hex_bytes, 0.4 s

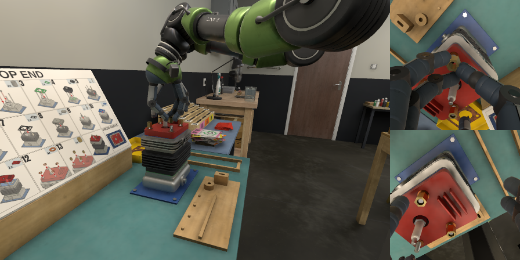R -79 123 666, 3 100 6, 71 -6 70, 104, tips 0 -61 146, 12 60 147, -12 60 147. L -66 116 543, 12 99 -1, -92 11 -37, 0, tips 0 9 144, 12 -13 148, -12 -1 143. Base. Camera 354, 1 27 96, 100 -4 0

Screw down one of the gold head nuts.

8288B28178407F776B2AF8008008008008008008008008007F67F08017F58037F8FFF800800800800800800800800800800800800
